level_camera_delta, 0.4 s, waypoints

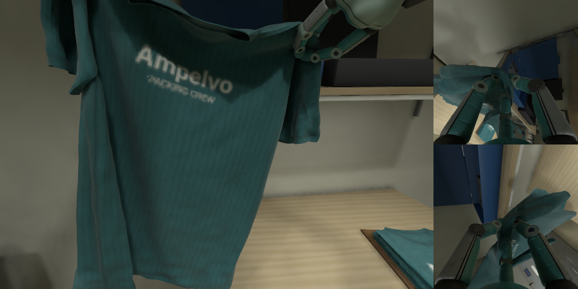R 153 -44 392, -33 52 79, -29 74 -61, 0, tips 0 -8 147, 5 4 147, -5 6 147. L -197 -179 352, 1 42 91, -12 -90 41, 0, tips 0 10 148, 4 -5 148, -5 -3 148. Base. Head -8 18. Camera 588, 0 31 95, 100 0 0

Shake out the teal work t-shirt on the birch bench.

R520437507513495478552t500535474i462476459m537475459 L492521495496499499553t500464473i461524457m539523457
